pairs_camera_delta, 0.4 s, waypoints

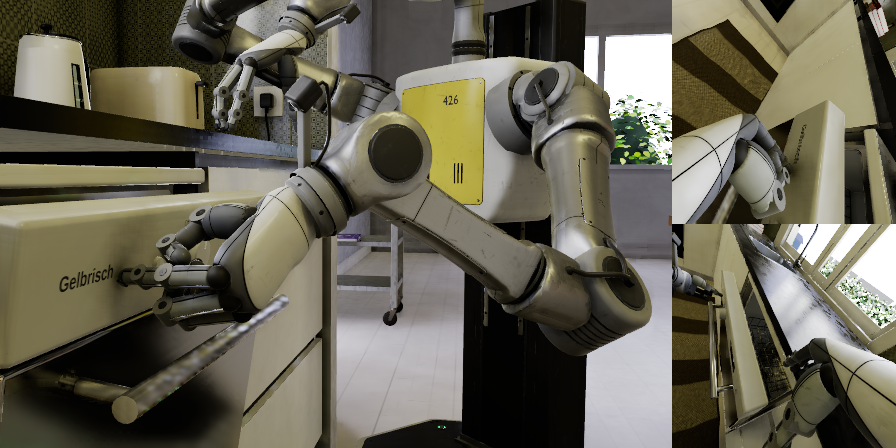R -103 -150 992, 0 100 8, -83 4 -56, 104, tips 9 -10 133, 25 112 135, 7 113 135, -11 113 131. L -164 42 548, -96 18 20, 2 -69 72, 0, tips 23 -48 87, 18 -53 135, 6 -47 80, -11 -44 72. Camera 836, 0 -100 -7

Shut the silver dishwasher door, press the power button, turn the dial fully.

R: position x=+0 y=+0 z=+0 rotation rx=-0.1 ry=+0.0 rz=+0.0 | L: position x=-81 y=-15 z=+15 rotation rx=+4.7 ry=-1.2 rz=+3.4 thumb thumb_x=+0 thumb_y=+0 thumb_z=+0 index index_x=+0 index_y=+2 index_z=-1 middle middle_x=+0 middle_y=+0 middle_z=+1 ring ring_x=+0 ring_y=+0 ring_z=+0
